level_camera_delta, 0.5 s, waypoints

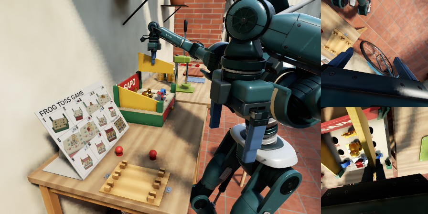R -41 256 1310, 0 100 -1, 28 1 96, 9. L 137 209 334, 0 100 -1, 24 0 -97, 110. Base. Camera 563, 0 40 91, 100 -1 0

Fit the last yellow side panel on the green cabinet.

R502501558501500500491 L500500500 B500500500
